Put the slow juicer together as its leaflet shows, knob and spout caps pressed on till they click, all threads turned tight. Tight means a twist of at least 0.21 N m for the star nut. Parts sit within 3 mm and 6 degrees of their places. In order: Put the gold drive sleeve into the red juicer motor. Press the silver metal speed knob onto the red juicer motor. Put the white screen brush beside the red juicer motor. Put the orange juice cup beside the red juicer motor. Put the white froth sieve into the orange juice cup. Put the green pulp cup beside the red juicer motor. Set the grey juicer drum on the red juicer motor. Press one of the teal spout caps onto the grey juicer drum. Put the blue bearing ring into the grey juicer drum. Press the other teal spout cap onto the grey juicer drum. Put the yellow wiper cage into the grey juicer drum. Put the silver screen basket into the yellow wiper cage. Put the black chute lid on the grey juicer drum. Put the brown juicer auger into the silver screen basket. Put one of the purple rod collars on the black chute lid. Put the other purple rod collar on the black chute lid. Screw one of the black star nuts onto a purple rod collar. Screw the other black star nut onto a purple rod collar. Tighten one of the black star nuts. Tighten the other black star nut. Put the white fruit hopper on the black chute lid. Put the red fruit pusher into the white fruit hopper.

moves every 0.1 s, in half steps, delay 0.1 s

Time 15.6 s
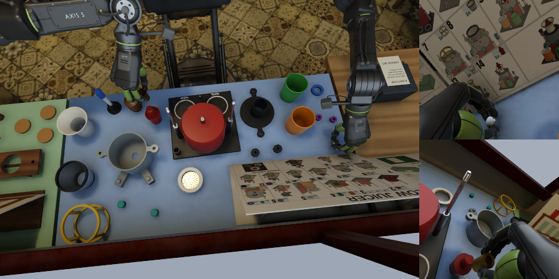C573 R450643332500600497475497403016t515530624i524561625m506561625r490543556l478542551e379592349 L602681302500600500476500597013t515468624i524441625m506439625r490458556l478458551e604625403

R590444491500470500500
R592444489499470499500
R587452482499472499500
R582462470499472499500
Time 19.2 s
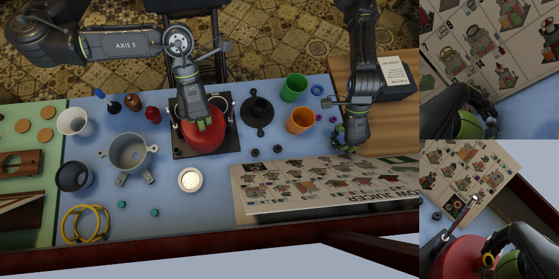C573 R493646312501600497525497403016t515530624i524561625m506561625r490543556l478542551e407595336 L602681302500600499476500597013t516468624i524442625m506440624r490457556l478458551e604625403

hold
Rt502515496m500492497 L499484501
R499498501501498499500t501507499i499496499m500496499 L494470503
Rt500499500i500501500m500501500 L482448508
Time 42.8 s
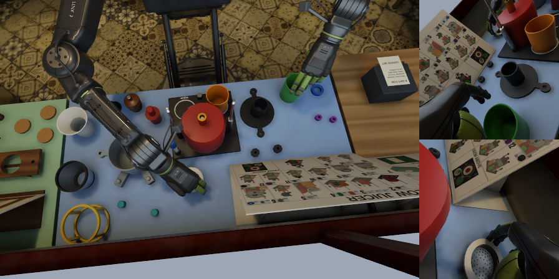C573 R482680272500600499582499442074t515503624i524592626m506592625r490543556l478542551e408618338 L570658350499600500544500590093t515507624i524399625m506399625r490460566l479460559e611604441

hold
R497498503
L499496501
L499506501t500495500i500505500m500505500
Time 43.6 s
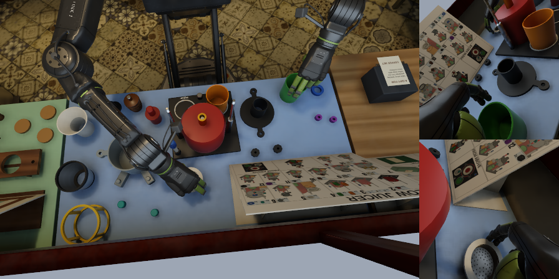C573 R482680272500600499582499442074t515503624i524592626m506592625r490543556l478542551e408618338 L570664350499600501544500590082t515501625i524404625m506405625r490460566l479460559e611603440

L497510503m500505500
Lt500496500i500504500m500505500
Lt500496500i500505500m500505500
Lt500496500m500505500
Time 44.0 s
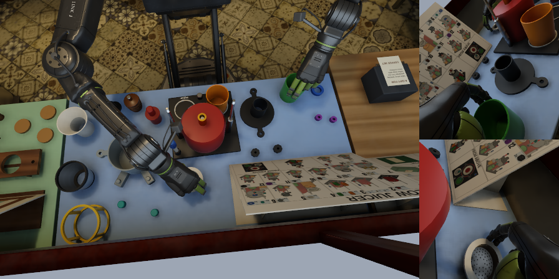C573 R482680272500600499582499442074t516503624i524592625m506592625r490543556l478542551e408618338 L570666350499600500544500590072t515497625i524410625m506410625r490460566l479460559e611603440

Lt500499500i500499500m500501500
Lt500493500i500502500m500502500r500500499
Lt500485500i499505500m500505499r500500497l500500498
Lt500481500i499509500m500508499
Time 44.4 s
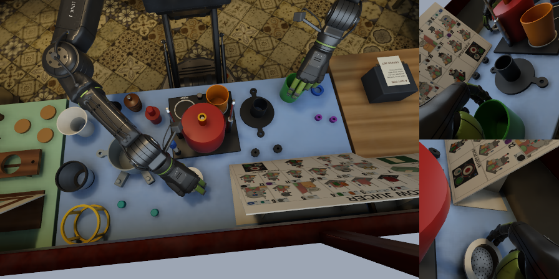C573 R482680272500600499581499442074t516503624i524592625m506592625r490543556l478542551e408618338 L570666350499600500544500590071t515496624i524411625m506411625r490460565l479460559e611603440

Lm500509499r500500497l501500497
Lt501482499i499510500m500510499r500500497
L497492500l501499498
L497480500r500500497l500500498
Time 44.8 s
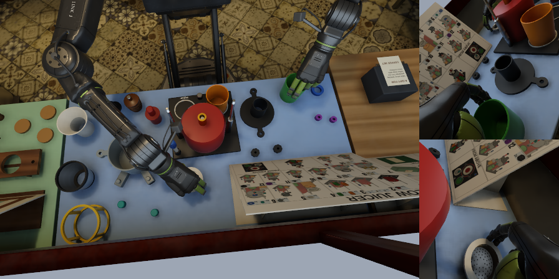C573 R482680272500600499582499442074t516503624i524592625m506592625r490543556l478542551e408618338 L570666350499600500544500590068t515495625i524411625m506412625r490460562l479460556e611603440

L489462500500502500500m500510499l500500498
Rt500519500 L474444498500506500500r500499497l500500498
L454432493500512500500
L432432491500520500500r500499498l500499498
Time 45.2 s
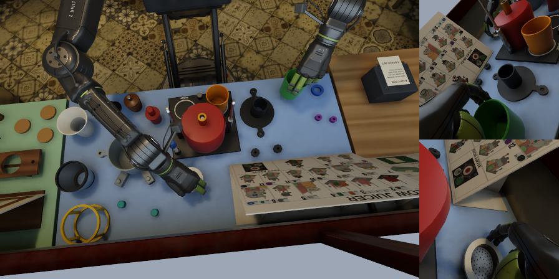C573 R482680272500600499582499442074t516503624i524592625m506592625r490543556l478542551e408618338 L566657350499600500547500588068t515495624i524411625m506412625r490460559l479460553e611603439

L417436489500524500500
L410438488500526500500
R499498501 L409442487500526500500r500499499l500499499e495464417
L406450487500524500500e490456411
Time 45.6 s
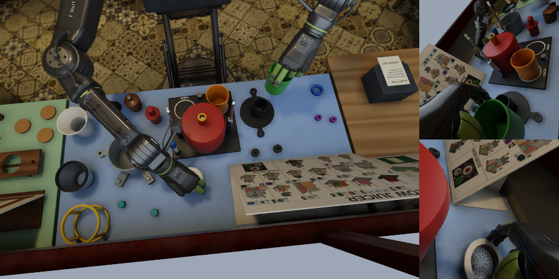C573 R482680272500600500581499442074t516503624i524592625m506592625r490543556l478542551e408618338 L549644347500600500562500579068t515495624i524411625m506412625r490459557l478459552e612600426

L402454485500524500500e481456403
L400458487501526501500r499499499e474456405
L399458485501526501500
L399460485500524500500
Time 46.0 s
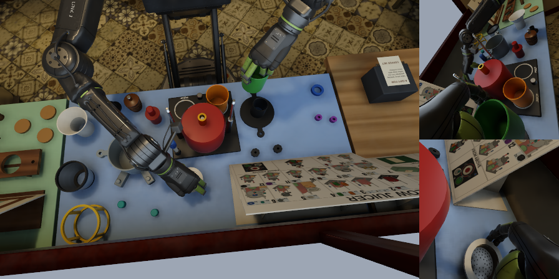C573 R482680272500600499581499442074t516503624i524592625m506592625r490543556l478542551e408618338 L528635344500600501576499566068t515495624i524411625m506412625r490458556l478458551e608590406

L399460485499524501500
L402460485499524501500
L400464487499526501500e439468419
L398468487501526501500e429468421
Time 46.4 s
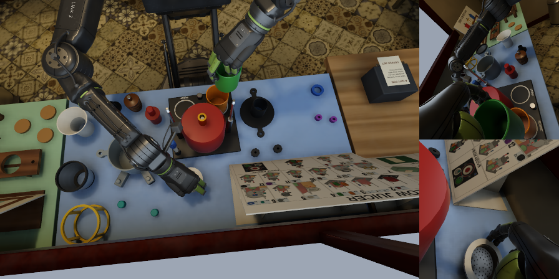C573 R482680272500600500581499442074t516503624i524592625m506592625r490543556l478542551e408618338 L507626340501600501586499550068t515495624i524411625m506412625r490458556l478458551e598581386

L396474486501526501500e423476424
L396482486499524501500e419486428
L403496487499522501500e421498435
Rt499519500 L417516489499520501500e431510447
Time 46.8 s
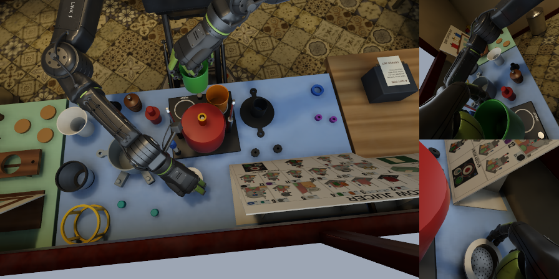C573 R481680272500600499582499442074t516503624i524592625m506592625r490543556l478542551e408618338 L484622337501600501594499533068t515495624i524411625m506412625r490458556l478458551e581575370

L442542492499514501500e452522461
L472570498499506501500e479534475
L493592502499502501500e494542483
L502602504e499550486
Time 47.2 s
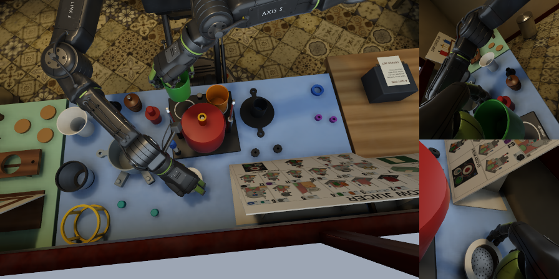C573 R481680272501600499581499442074t514503624i524592625m506592625r490543556l478542551e408618338 L473634335501600501597499525068t515495624i524411625m506412625r490458556l478458551e570579361

L501602501e497552486
L500598503e495550487
L500582503e495544490
Rt502520500 L500552503e497528494
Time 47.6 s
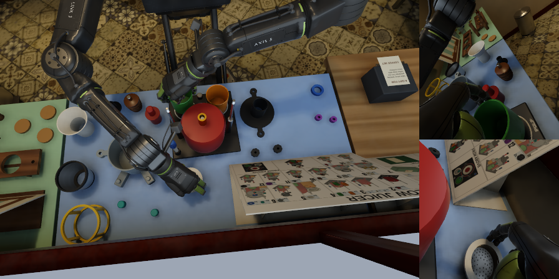C573 R481680272501600499581499442074t514503624i524592625m506592625r490543556l478542551e408618338 L474656335500600501597499524068t515495624i524411625m506412625r490458556l478458551e569590358

L501528501
L501510501
hold
hold
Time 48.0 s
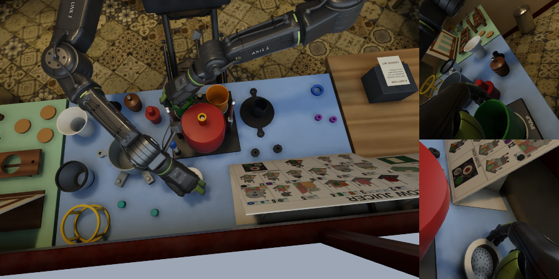C573 R481680272501600499582499442074t515503625i524592625m506592625r490543556l478542551e408618338 L474662335500600501597500524068t515495624i524411625m506412625r490458556l478458551e568594357

hold
hold
L503498503
hold
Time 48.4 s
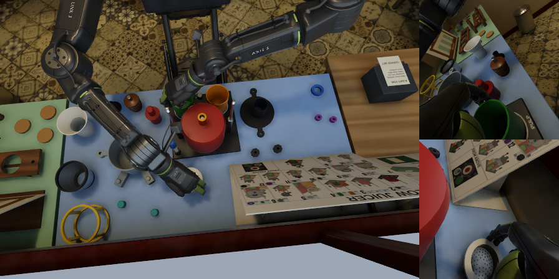C573 R481680272501600499581499442074t515503625i524592625m506592625r490543556l478542551e408618338 L474662335500600501597500525068t515495624i524411625m506412625r490458556l478458551e568594357

hold
hold
L500500503
L500502503
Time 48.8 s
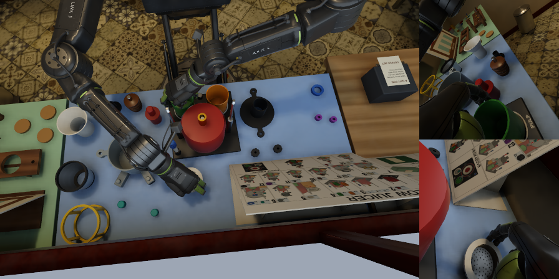C573 R481680272501600499582499442074t515503625i524592625m506592625r490543556l478542551e408618338 L474662335500600501597500525068t515495624i524411625m506412625r490458556l478458551e569594357

L500504503
L500506503
hold
hold
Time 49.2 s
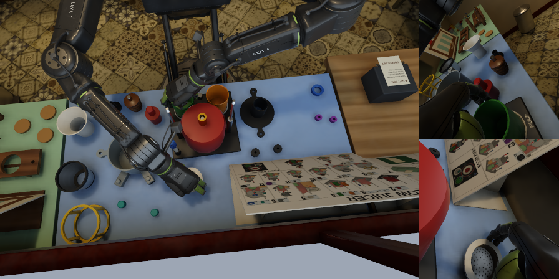C573 R481680272501600499582499442074t515503625i524592625m506592625r490543556l478542551e408618338 L474664335500600501597500524068t515495624i524411625m506412625r490458556l478458551e569595357

hold
L501498501501498499500t501491500i500505500m500505500
Lt501500500i500501500m500501500
L500498503500498500500t500502500i500498500m500498500
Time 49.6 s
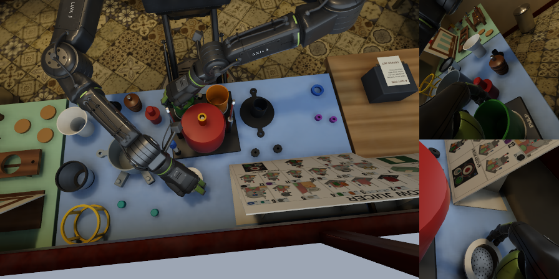C573 R481680272501600499582499442074t515503625i524592625m506592625r490543556l478542551e408618338 L474663335501600502597499525069t515495624i524411625m506412625r490458556l478458551e569595357

L500496503t500504500i500496500m500496500
L501490501t499506500i500492500m500492500r500501502l500501501
L500482503500502500500i500494500r501503503l500500503
L500470503t500503500i500497500m500496500r500502506l500501504
